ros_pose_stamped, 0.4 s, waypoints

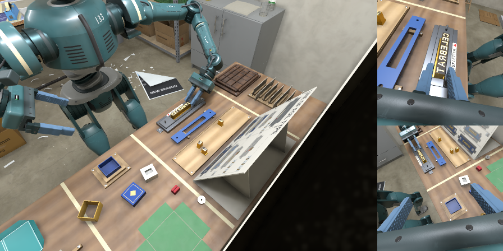R 364 -221 1139, 24 70 -68, 94 -33 0, 110. L 389 237 901, 1 -82 -58, -100 -1 -1, 26. Base. Camera 855 -267 1534, -44 47 -76, 73 69 0
right_pose: {position: {x: 0.3643, y: -0.2211, z: 1.1393}, orientation: {x: -0.746, y: -0.530, z: -0.328, w: 0.234}}
right_gripper: {position: 0.1100}
left_pose: {position: {x: 0.3895, y: 0.2373, z: 0.9009}, orientation: {x: 0.629, y: -0.626, z: 0.330, w: 0.321}}
left_gripper: {position: 0.0261}
base: {forward: 0.0000, left: 0.0000, turn_left: 0.000}

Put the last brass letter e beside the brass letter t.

right_pose: {position: {x: 0.3641, y: -0.2213, z: 1.1394}, orientation: {x: -0.746, y: -0.530, z: -0.328, w: 0.234}}
left_pose: {position: {x: 0.4253, y: 0.2092, z: 0.9197}, orientation: {x: 0.733, y: -0.523, z: 0.356, w: 0.251}}
base: {forward: -0.0002, left: 0.0000, turn_left: 0.000}
